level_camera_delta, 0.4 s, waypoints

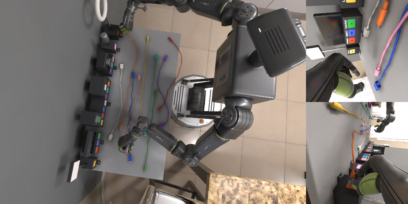R -201 1078 608, -74 64 -21, 25 -3 -97, 0, tips 26 43 122, 16 60 126, 7 45 63, -10 43 56, -22 42 51. L -149 1066 -136, 0 58 -82, 100 2 1, 8, tips 15 -30 124, 15 -63 125, 6 -44 74, -10 -40 66, -21 -39 59. Base. Camera 1131, 0 99 14, 100 -1 0

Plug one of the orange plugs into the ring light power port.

R493498502501501501500t497517493i505471487m500500501r500500500l501499501 L499500500500500500499t500500500i500500500m500499499r500500500l499500500 B500500500
